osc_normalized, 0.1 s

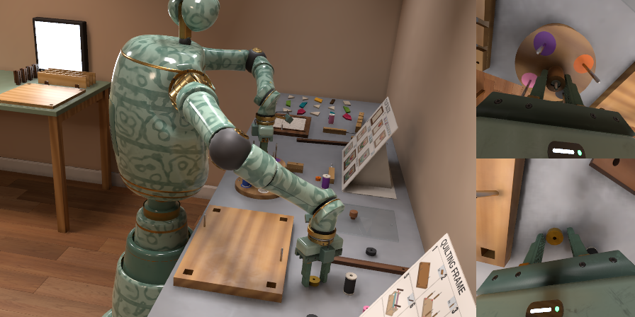R 348 -547 15, -1 0 -100, 97 23 -1, 44. L 352 22 125, 1 0 -100, -17 -99 0, 31. Base. Camera -117 -1552 778, 22 90 -38, 98 -21 6

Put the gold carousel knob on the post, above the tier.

[0.000, 0.000, 0.000, 0.000, 0.000, 0.000, 0.59, 0.000, 0.000, 0.000, 0.000, 0.000, 0.000, 0.63, 0.000, 0.000, 0.000]
